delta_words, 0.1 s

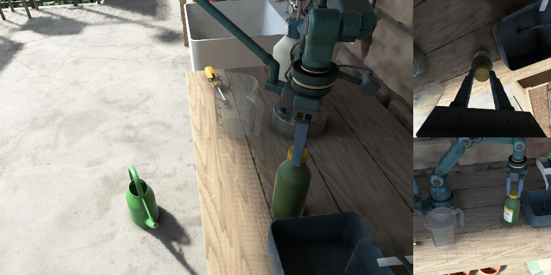R 157 402 448, 0 100 -1, -38 -1 -92, 34. Camera 572, -2 63 78, 100 3 0

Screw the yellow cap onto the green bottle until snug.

R down 4 cw 1 close 10
